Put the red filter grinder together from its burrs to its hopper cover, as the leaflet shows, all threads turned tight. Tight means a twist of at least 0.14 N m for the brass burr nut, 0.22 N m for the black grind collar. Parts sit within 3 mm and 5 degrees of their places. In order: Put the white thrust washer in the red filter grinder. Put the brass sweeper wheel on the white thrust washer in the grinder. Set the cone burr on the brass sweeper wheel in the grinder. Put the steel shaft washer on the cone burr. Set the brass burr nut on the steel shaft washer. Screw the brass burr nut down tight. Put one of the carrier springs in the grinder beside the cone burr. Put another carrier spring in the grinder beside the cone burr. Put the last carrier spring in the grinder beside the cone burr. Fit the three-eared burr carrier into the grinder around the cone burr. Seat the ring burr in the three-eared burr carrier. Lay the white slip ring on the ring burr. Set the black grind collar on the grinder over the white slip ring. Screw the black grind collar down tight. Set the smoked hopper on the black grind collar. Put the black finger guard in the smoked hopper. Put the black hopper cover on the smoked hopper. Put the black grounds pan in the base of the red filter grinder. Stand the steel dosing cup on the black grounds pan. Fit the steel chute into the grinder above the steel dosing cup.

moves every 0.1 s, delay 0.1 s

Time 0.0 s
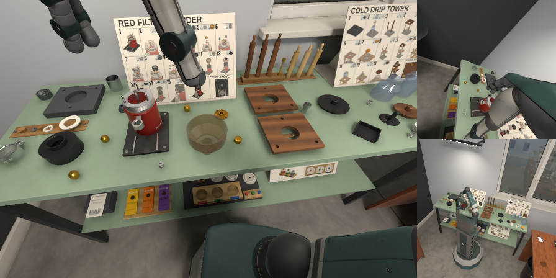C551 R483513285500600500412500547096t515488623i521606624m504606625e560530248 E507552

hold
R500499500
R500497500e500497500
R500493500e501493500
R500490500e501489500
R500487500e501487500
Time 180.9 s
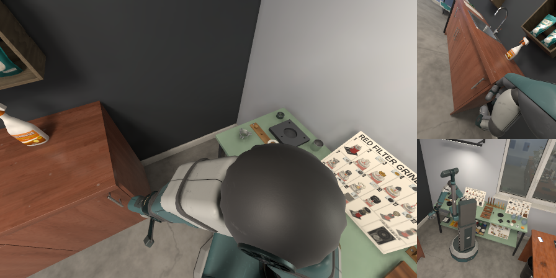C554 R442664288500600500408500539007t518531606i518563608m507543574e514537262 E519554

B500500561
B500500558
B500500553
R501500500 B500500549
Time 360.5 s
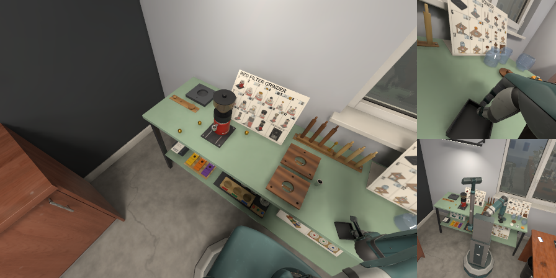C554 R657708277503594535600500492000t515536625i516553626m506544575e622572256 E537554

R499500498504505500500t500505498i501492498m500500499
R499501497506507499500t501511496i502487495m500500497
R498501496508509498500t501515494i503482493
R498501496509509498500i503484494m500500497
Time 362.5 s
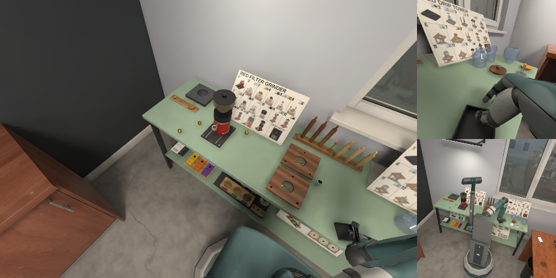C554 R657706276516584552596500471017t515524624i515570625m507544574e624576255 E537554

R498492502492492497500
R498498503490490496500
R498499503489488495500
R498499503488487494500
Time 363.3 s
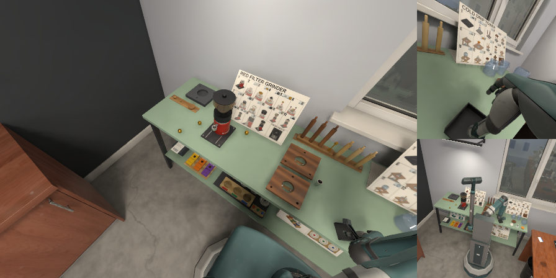C554 R655702276515594531599483503053t515500624i515593625m506544574e621570256 E537554

R497500503488487494500
R497500503489488495500
R497499503489488495500
R496500503489488494500
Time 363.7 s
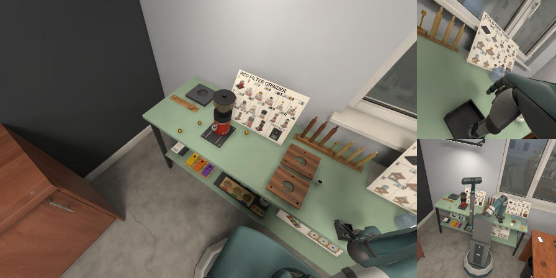C554 R654702277519597517594477525053t515500624i515593625m506544574e620570258 E537554

R496500503489488494500
R496500503488488494500
R496500503488487494500
R496500503488488494500
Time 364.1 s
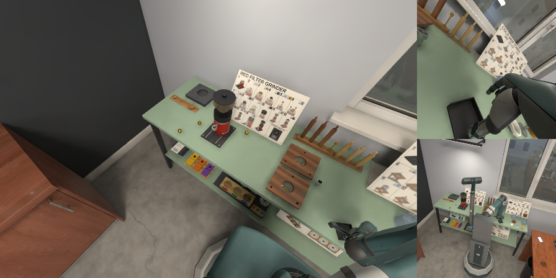C554 R653702278526597504585475546053t515500624i515593625m506544574e619569260 E537554

R497500502489488494500
R497501502489488494500
R496501503489488494500
R496501503489488493500
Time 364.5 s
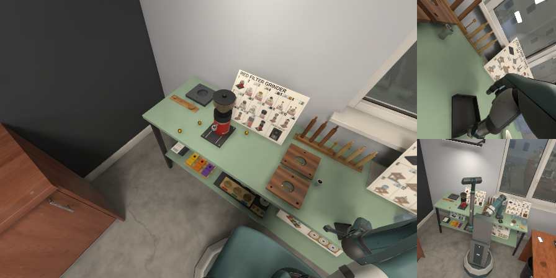C554 R652702278535593493573478565053t515500624i515593625m506544574e618570262 E537554

R496501502489488493500
R495501502488488493500
R495500502488488493500
R496501502489488493500
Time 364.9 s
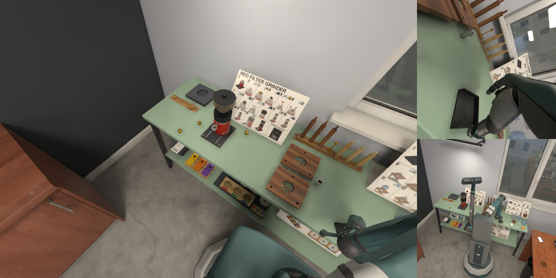C554 R650702279547587485557483580053t515500624i515593625m506544574e618571264 E537554

R496501501489489493500
R496501501489489493500
R496501501489489494500
R497501501491491495500
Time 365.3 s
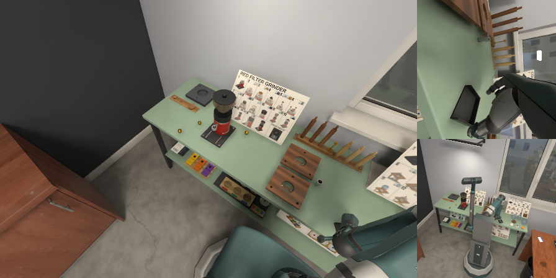C554 R649702279559578480541493591053t515500624i515593625m506544574e618572266 E537554

R498501501494494496500
R499500501497497498500
hold
R500500500
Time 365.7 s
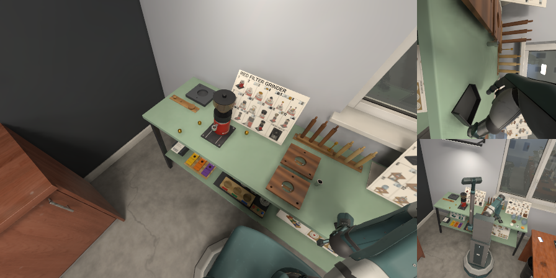C554 R648702279565573478531500595053t515500624i515593625m506544574e617573268 E537554

hold
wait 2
R501500500503503502500t500512500i500488500
R502500499505506504500
R503499499508508506500t500512500i500489500
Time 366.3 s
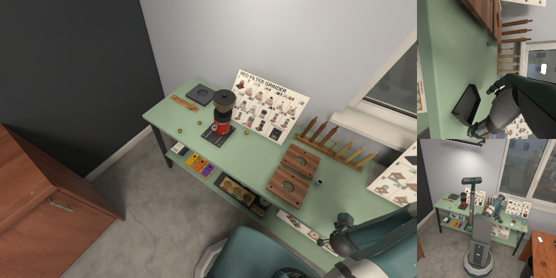C554 R648702279564574478533499594050t515502624i515591626m506544574e617573268 E537554

R504499499510510507500t500510500i500489500
R504499499510511508500t500510500i500488500
R504499498510512508500t500509500i500488500
R503500498510512508500t500509500i500494500
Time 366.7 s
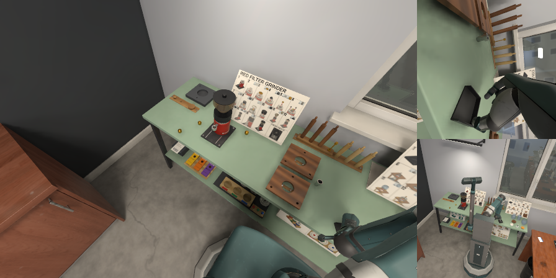C554 R650702279553583480547491588028t515517625i515575626m506544574e617571265 E537554

R503500498511512507500t500509500i500494500
R504499498511512507500t500501499i500496499
R504499498510512507500t500506499i501489498m500500498
R504500498510512508500t500501499i500497499m500500501
